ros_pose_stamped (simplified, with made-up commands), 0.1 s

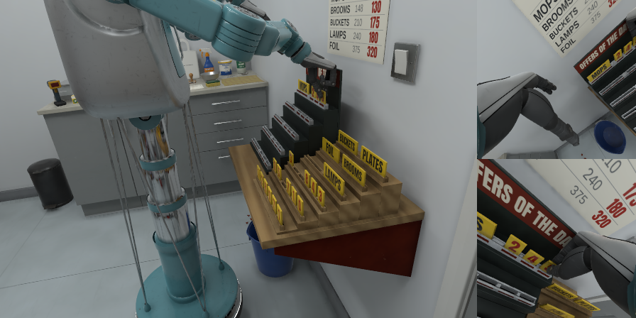R 559 -118 239, 11 1 -99, 99 -13 11, 0, tips 15 37 125, 17 52 126, 6 44 66. L 432 220 398, 0 0 -100, -100 0 0, 96, tips 15 12 123, 21 -106 124, 4 -106 125. Base. Camera 164 -1015 479, 11 90 -42, 98 -16 -9
right_pose: {position: {x: 0.5594, y: -0.1178, z: 0.2391}, orientation: {x: 0.749, y: 0.660, z: 0.046, w: 0.034}}
right_gripper: {position: 0.0000}
right_thumb: {thumb_x: 0.0152, thumb_y: 0.0373, thumb_z: 0.1252}
right_index: {index_x: 0.0166, index_y: 0.0516, index_z: 0.1255}
right_middle: {middle_x: 0.0064, middle_y: 0.0438, middle_z: 0.0657}
left_pose: {position: {x: 0.4324, y: 0.2204, z: 0.3977}, orientation: {x: 0.707, y: -0.707, z: 0.000, w: 0.000}}
left_gripper: {position: 0.0960}
left_thumb: {thumb_x: 0.0152, thumb_y: 0.0120, thumb_z: 0.1231}
left_index: {index_x: 0.0212, index_y: -0.1057, index_z: 0.1242}
left_middle: {middle_x: 0.0041, middle_y: -0.1062, middle_z: 0.1253}
base: {forward: 0.0000, left: 0.0000, turn_left: 0.000}

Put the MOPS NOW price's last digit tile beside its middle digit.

right_pose: {position: {x: 0.5601, y: -0.1188, z: 0.2356}, orientation: {x: 0.750, y: 0.659, z: 0.047, w: 0.035}}
right_thumb: {thumb_x: 0.0169, thumb_y: 0.0461, thumb_z: 0.1229}
right_index: {index_x: 0.0173, index_y: 0.0496, index_z: 0.1241}
right_middle: {middle_x: 0.0064, middle_y: 0.0438, middle_z: 0.0655}
left_pose: {position: {x: 0.4322, y: 0.2202, z: 0.3977}, orientation: {x: 0.707, y: -0.707, z: 0.000, w: 0.000}}
